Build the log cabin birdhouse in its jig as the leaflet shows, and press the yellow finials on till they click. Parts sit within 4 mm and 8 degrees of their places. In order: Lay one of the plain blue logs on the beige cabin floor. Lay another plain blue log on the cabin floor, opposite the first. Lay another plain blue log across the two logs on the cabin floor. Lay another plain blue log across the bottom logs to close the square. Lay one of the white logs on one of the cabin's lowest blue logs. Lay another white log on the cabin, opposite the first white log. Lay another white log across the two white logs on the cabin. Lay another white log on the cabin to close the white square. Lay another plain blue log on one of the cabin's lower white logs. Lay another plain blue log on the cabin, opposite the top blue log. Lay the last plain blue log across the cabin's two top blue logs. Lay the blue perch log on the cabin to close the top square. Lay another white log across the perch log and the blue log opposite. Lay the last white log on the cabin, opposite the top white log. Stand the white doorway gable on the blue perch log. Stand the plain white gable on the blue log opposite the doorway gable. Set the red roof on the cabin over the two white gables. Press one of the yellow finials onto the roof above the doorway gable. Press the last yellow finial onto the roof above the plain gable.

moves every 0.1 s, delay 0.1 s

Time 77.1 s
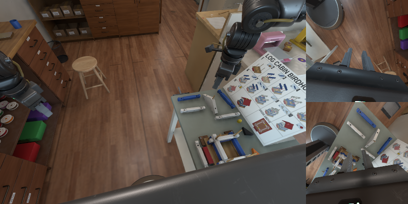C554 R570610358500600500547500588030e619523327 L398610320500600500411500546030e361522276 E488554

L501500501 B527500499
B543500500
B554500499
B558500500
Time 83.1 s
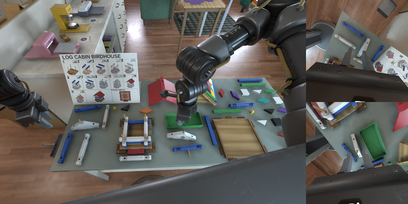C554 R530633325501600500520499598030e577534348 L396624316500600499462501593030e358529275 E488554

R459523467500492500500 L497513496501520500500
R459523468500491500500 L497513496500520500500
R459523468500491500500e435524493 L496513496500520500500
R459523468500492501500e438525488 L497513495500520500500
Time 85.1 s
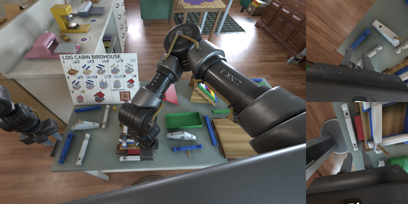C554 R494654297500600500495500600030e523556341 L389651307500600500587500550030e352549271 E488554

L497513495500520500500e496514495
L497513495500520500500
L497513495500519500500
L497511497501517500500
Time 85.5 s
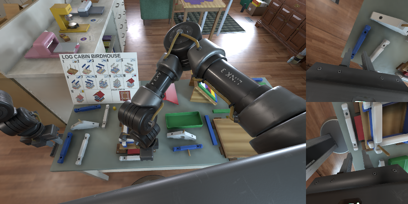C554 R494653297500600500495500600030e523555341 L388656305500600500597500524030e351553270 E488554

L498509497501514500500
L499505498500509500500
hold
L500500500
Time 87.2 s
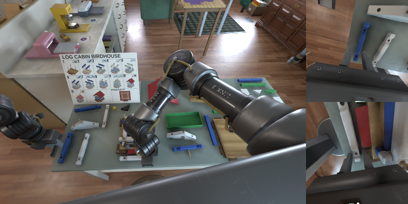C554 R494674295500600500495500600030e524575339 L387659304500600500600500508030e351555269 E488554

hold
R501500500500500500479
hold
hold
hold
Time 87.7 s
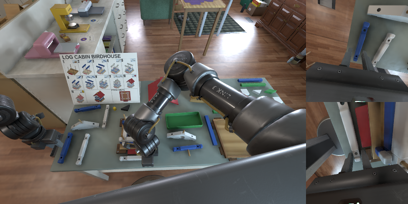C554 R495674295500600500495500600018e525575339 L387660304500600500600500508030e351555269 E488554

R500499499
R500497496
R499495492
R499498491
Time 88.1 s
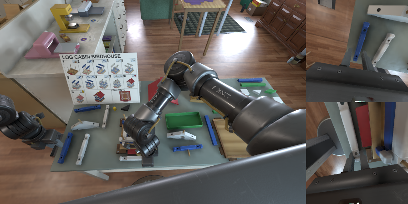C554 R495674294500600500495500600017e524575339 L387660304500600500600500508030e351555269 E488554

R499502491500500500513
R500504494
hold
hold
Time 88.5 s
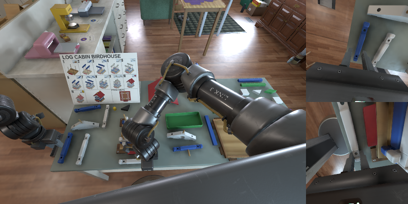C554 R494674291500600500495500600019e522576338 L387660304500600500600500508030e351555269 E488554

R500498500
R500486500
R498473500
R486466501
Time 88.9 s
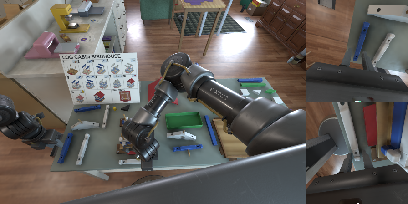C554 R494672291500600500495500600030e522575338 L387660304500600500600500508030e351555269 E488554

R474467502
R467478503
R469489503
R481497501
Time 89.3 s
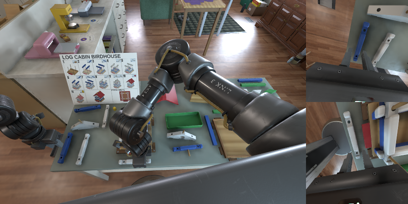C554 R486660292500600500495500600030e516564337 L387660304500600500600500508030e351555269 E488554

R493499500
R500500500
hold
hold
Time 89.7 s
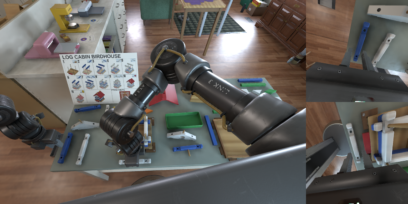C554 R481659292500600499495501600030e513564336 L387660304500600500600500508030e351555269 E488554

R499508497
R499517494
R500525495
R501527498501500500500
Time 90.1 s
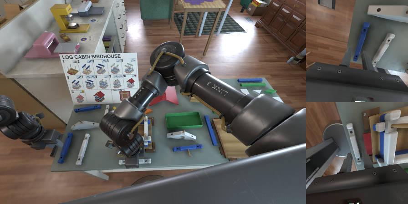C554 R481662291500600499495501600030e513566335 L387660304500600500600500508030e351555269 E488554

R500525499e503525496
R500520500e507526497
R500512500e507518499
hold
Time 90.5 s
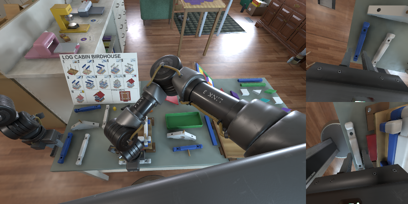C554 R481672290501600500495500600030e514576333 L387660304500600500600500508030e351555269 E488554

hold
hold
R501500500500500500479
hold
hold
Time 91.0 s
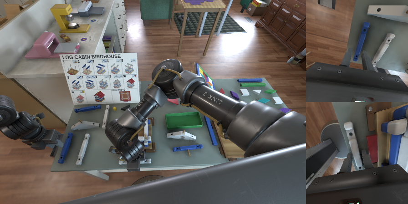C554 R481674291500600500495500600030e515578333 L387660304500600500600500508030e351556269 E488554

hold
hold
hold
R500492500
R500478500
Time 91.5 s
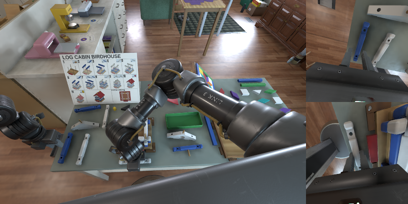C554 R481674291500600500495500600017e515578333 L387660304500600500600500508030e351556269 E488554

R500462503
R499452508e498454509
R500449514e500442509
R500449520e508443511
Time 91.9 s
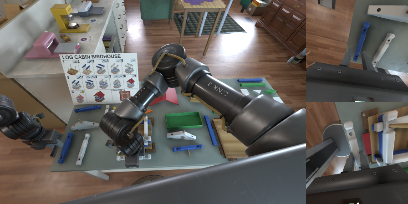C554 R481661292500600500495500600017e514567336 L387660304500600500600500508030e351555269 E488554

R500449524
R499450526
R500456531e521450506
R500467540e523457505
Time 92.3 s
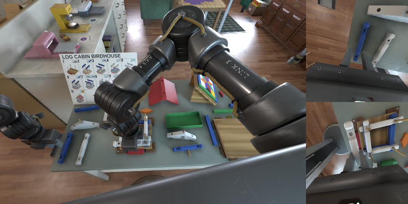C554 R480637302500600500495500600017e519546339 L387659304500600500600500508030e351555269 E488554

R499481549e526473507
R498493553e524491508
R499500557
R499505556
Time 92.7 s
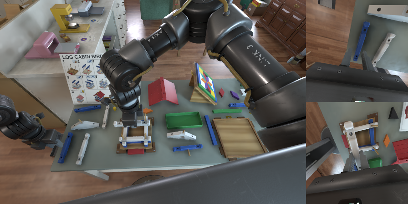C554 R480631322501600500495500600017e529534342 L387659304500600500600500508030e351555269 E488554

R499512547
R499520530
R500520514
R500512505
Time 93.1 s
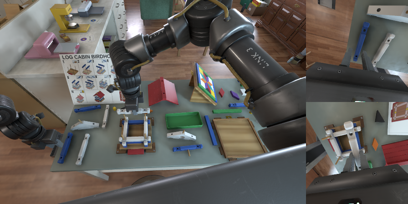C554 R479636338501600500495500600017e533537344 L387660304500600500600500508030e351555269 E488554

hold
hold
hold
hold
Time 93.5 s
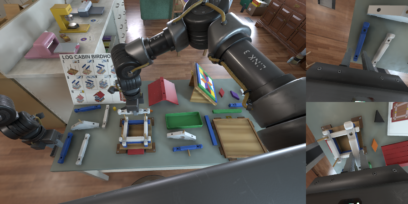C554 R479638339500600500495500600017e532540345 L387660304500600500600500508030e351555269 E488554

R500505499
R500510499500501500500
R500513499
R500514500 L501501500
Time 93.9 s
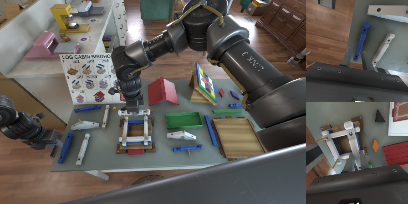C554 R479641338500600500496500600017e532541345 L387660304500600500600500508030e351555269 E488554

R500518500 L504507500500502500500
R501524500 L508515501500503500500
R501530500 L507523501500503500500
R500532500 L504527500
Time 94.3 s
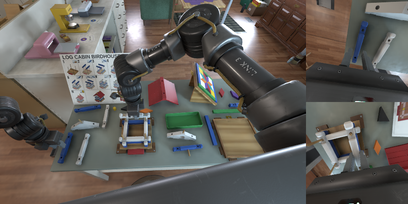C554 R479649339500600500496500600017e531547345 L389663304500600500600500505030e352557271 E488554

R500528500 L501526500
R499521499 L500521499
R500511499 L500511500501500500500
R501504500500500501500 L500504500
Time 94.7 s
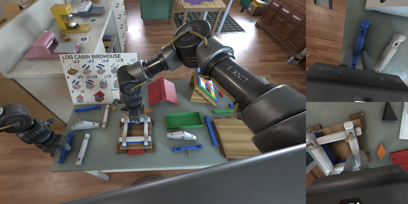C554 R479659338501600500496500600017e530555344 L389673304500600499600500504030e354564273 E488554

hold
hold
hold
hold
hold
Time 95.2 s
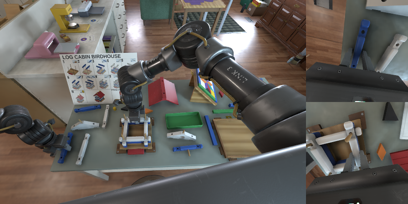C554 R479659338500600500496500600017e530556345 L389674304500600500600500504030e354565273 E488554

L501499501
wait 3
R501502500500500500513 L500500500500500500479
hold
hold
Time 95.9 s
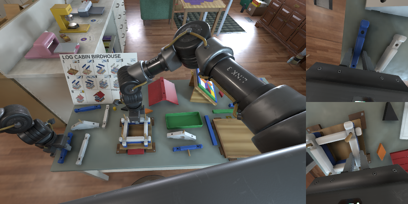C554 R479659338501600500496500600019e529556345 L389673305500600500600500504028e354564273 E488554

hold
R500499500
hold
R500491500 L500491500
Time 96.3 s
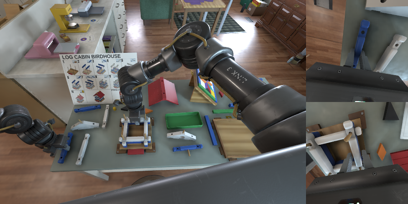C554 R479660338500600500496500600030e530556344 L389673304500600500600500504017e354564273 E488554

R500476500 L501476500
R501459501500501500500 L507463502
R504448500500502500500e510459502 L519456503e503474510
R513454502500507500500e518463503 L533459506e511475522
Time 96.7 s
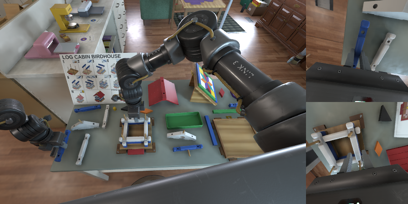C554 R479649339500600500497500600030e531550345 L391663305500600501600500505017e353560272 E488554

R525473505500513500500 L544466510e521480534
R535492507499518500500 L551475512
R537499508499520500500 L554479514
R537501508499521500500 L554482513
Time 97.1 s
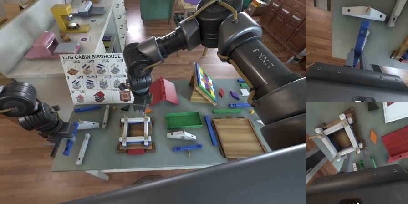C554 R489639341500600500515500599030e541540347 L408651309500600501600500504017e360552283 E488554

R536501507500521500500 L554482512
R537503506500521500500 L555482512e543488539
R537504507500520499500 L555482512e548484537
R537505508500520499500 L555483512
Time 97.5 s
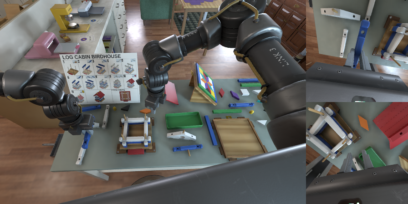C554 R504639344499600500543500590030e556541350 L430643314500600501600500505017e376548300 E488554

R536504508500520500500 L555483513
R536505507500521500500 L555484513
R536504506500520500500 L554484512
R537505507500520500500 L548492510
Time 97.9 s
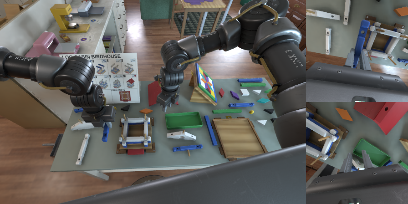C554 R518641347500600500567500574030e570544350 L452637320499600500600500505017e395543312 E488554

R537505507500521500500e535502494 L535505508
R536505507500521500500 L520512505
R534504507500520499500 L507508502500500499500
R535505507500520499500
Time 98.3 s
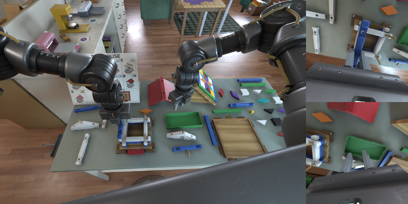C554 R533643350499600500585501552030e584545348 L464638323499600500600501504017e409544318 E488554

R536505507500520500500
R537505507500521500500
R537505507500521500500
R537505508500520500500
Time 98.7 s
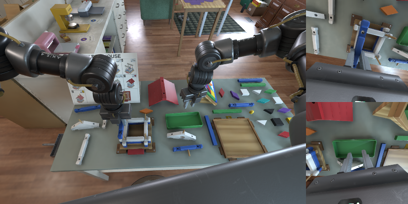C554 R547645353500600500597500526030e599547344 L465638323500600500600500504017e409544318 E488554

R536504508500520500500e529501485
R536504507500520500500e526500485 Le502497500
R536504507500521499500
R536504507500520500500
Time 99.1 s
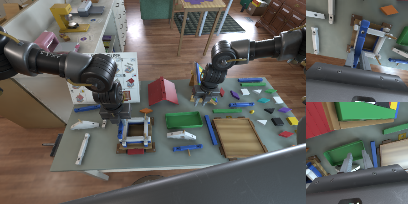C554 R562647356500600500600500498030e611548338 L465638323500600500600500504017e410544318 E488554

R536506507500521500500
R536505508500521500500 L500500500
R536504508500520499500
R537504508500520499500
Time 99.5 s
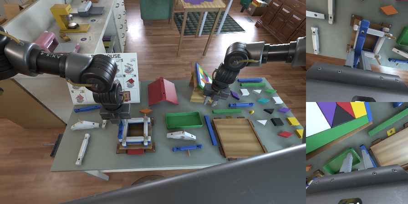C554 R575649359499600500596500473030e620550332 L464638323500600500600500504017e409543318 E488554

R536505507500520500500
R536506507500521500500
R536506507501521500500
R536506507501520499500e512501488
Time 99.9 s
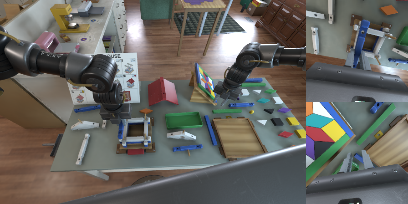C554 R591651363500600499583500444030e628552326 L465638323500600500600500504017e410543318 E488554

R536506507500520499500
R535506507500520500500
R536506507500520500500
R537506507500520500500
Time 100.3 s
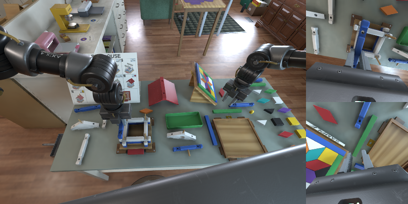C554 R604654365500600500566500425030e632553321 L465638323500600500600500504017e410543318 E488554

R537506508500521500500
R535506508501520500500
R535506507500520499500
R536507507500520499500
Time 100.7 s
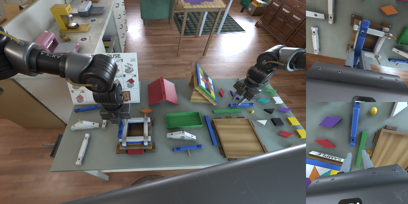C554 R620656369499600500539500408030e635555318 L465638323500600500600500504017e410543318 E488554

R536507507500521499500
R534506507500519500500
R529504506500516500500
R519503504501511500500
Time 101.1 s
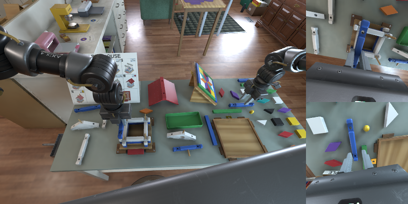C554 R634659372500600499513499401030e634558319 L465638323500600500600500504017e410543318 E488554

R509501502
hold
R500499500500500499500
hold
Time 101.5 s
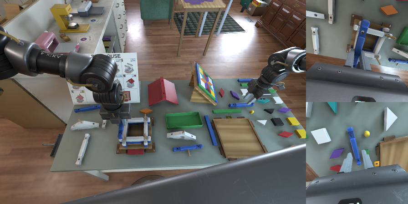C554 R638660373500600500506500400030e634560319 L465638323500600500600500504017e410543318 E488554

hold
L500505500
R500501501 L499511501
R500508503 L499515501
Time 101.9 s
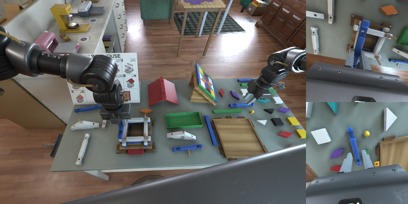C554 R638660373500600500505500400030e634560319 L465639323500600500600500504017e410544318 E488554

R501515506 L499517500
R501523505 L500525500
R501527503e488513511 L500531500
R501526500e490514507 L500531500
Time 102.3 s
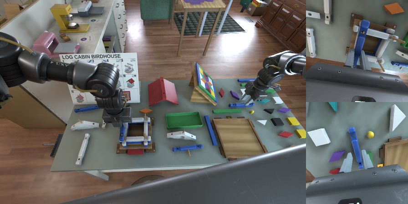C554 R638666374500600500506500400030e631563322 L464648323500600500600500504017e410550319 E488554

R500520500 L500525500
R500511499 L500515499
hold
hold
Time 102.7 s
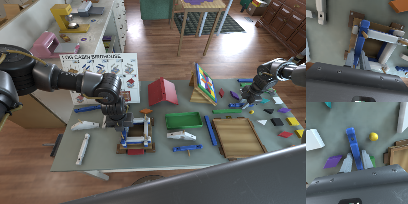C554 R638674374500600500506500400030e627568324 L464656323500600500600500504017e411558319 E488554

hold
R500500501
R500500501500501500479 L500502499500499500513
R500500500
hold
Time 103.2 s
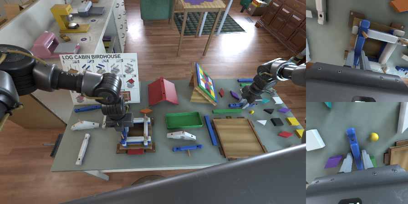C554 R639674375500600500505500400030e627569324 L464656323500600500600500505017e411558319 E488554

hold
hold
hold
R500491500 L499491500
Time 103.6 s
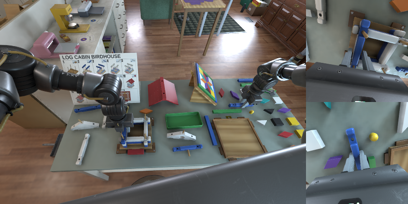C554 R639674375500600500505500400017e627569324 L464657323500600500600500505030e411559319 E488554

R500475500 L499477500
R492463497500497500500 L493468501500496500500
R478458493500493501500 L482468502500489500500
R463465488500489500500 L473478503500484500500
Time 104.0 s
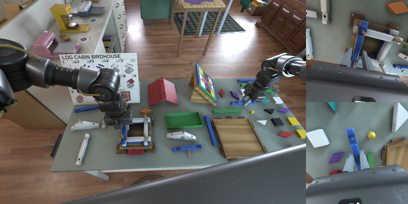C554 R638668374500600500505500400017e631563321 L464651323500600500600500505030e410553318 E488554

R451475485499486500500 L468490505500481500500
R445485483499484500500e503488497 L467499507500480500500e473496488
R444489483499483501500e500490503 L469504508500480500500
R443490482499483501500 L470506509500480500500
